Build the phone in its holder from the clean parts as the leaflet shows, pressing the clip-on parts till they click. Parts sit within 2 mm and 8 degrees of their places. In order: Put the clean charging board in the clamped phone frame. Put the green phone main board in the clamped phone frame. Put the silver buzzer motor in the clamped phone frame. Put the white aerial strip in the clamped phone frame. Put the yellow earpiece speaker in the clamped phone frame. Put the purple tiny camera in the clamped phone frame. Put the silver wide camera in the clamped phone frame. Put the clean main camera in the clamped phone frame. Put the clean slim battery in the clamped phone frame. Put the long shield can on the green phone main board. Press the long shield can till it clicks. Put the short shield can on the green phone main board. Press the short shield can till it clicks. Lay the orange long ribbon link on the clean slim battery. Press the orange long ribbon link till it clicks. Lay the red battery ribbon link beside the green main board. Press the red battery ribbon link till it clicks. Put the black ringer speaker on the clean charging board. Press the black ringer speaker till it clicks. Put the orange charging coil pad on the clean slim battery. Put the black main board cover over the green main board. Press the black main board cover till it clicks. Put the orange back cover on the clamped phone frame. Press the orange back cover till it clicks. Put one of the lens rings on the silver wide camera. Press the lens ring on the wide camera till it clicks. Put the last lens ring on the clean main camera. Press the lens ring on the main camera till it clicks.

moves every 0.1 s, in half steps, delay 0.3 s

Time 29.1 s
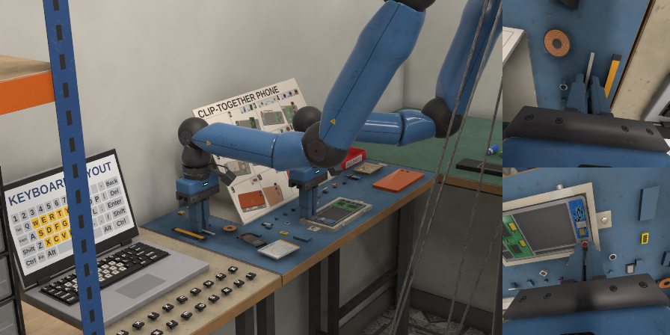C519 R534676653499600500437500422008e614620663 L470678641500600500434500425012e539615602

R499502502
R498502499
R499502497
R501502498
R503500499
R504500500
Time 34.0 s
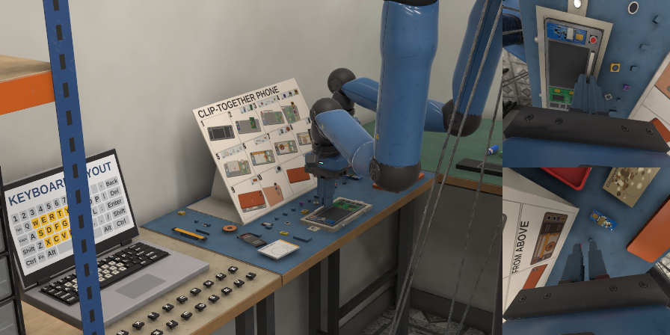C519 R562668715501600500600499499013e629623675 L546675664500600500422500563004e572624589

hold
L500500500
hold
hold
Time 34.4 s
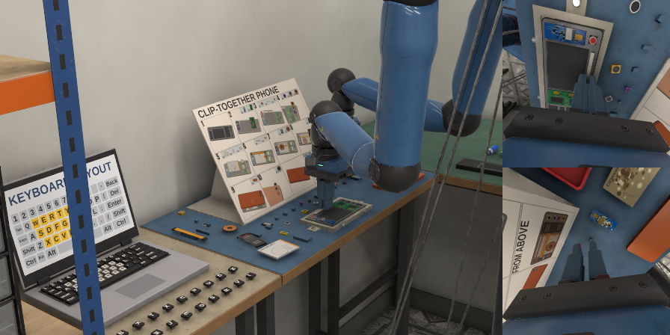C519 R562668715501600500600499499013e629623675 L546676664500600500422500563004e572624589

L498500499
L498500499500502500500
L498502499
L500504500
hold
L500502500
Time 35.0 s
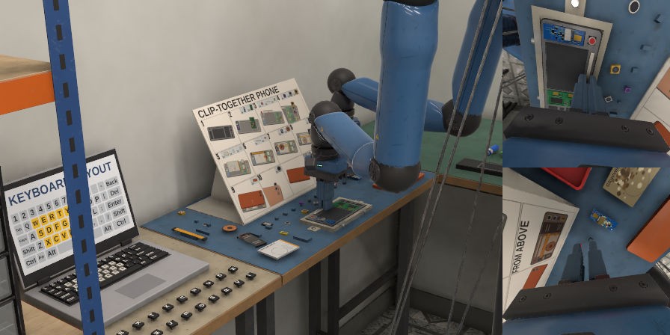C519 R562668715501600500600499499013e629623675 L546676664500600500423500563004e572624589

hold
hold
hold
L500500500500498500500
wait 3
L502502501
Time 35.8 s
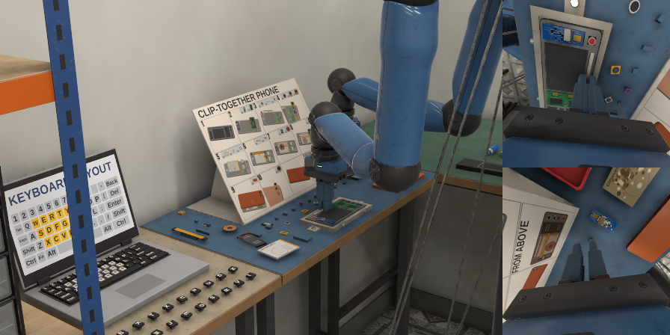C519 R562668715501600500600499499013e629623675 L546677664500600500422500563004e572624589

hold
hold
L500502500500500500510
L500502500500500500506
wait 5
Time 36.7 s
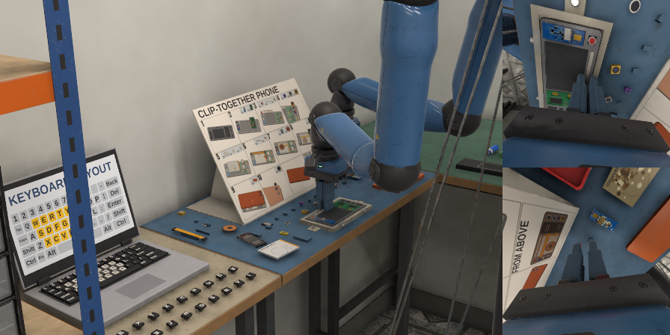C519 R562668715501600500600499499013e629623675 L546677664500600500422500563009e572624589

hold
L500490500
L497476497500500500516
L485462483
L467458465
L448470444500498500500
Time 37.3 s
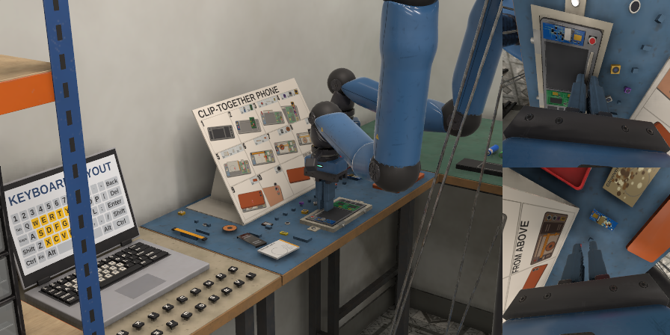C519 R562668715501600500600499499013e629623675 L546675664500600500422500563009e572624589

L434488429500496500500
L429498421
L428502423500498500500
L436514430497496501500
